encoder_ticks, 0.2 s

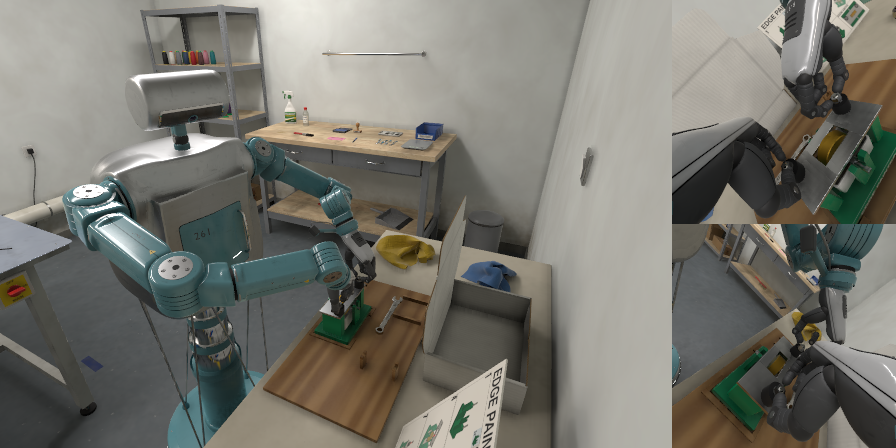R joints 82 7 -83 65 103 -63 -51, 485 75 115, 0 0 -100, -20 98 0, 6, tips 17 31 107, 18 62 108, 7 43 73. L joints 44 47 -46 125 35 -85 48, 466 197 116, 0 0 -100, -99 14 0, 6, tips 17 -31 106, 18 -62 108, 6 -43 74. Torso joints 344. Base. Camera 907 -539 721, -52 73 -45, 82 57 -2
2976,2123,1100,2792,3220,1335,1473,6,17,31,107,18,62,108,7,43,73,2548,2579,1528,3467,2446,1084,2598,6,17,-31,106,18,-62,108,6,-43,74,344,0,0,2048

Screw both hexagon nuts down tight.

2974,2047,1131,2646,3274,1205,1244,4,18,31,107,19,57,108,7,43,74,2548,2519,1516,3475,2342,951,2749,0,17,-36,106,18,-57,108,6,-44,74,344,0,0,2048
